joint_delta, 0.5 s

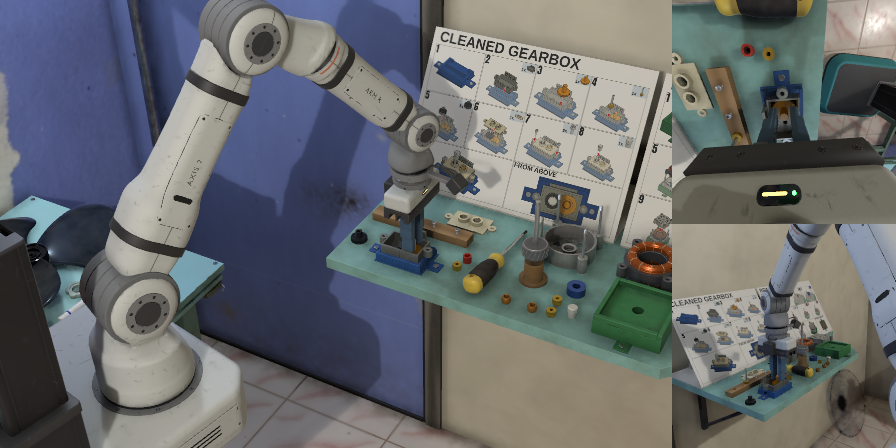R joints 13 29 108 0 43 66, 552 -110 44, 0 1 -100, -98 -20 0, 17. Torso joints 464. Camera -559 -1036 1108, 58 58 -58, 68 -73 -5

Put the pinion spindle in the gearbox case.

R500489496500515500499
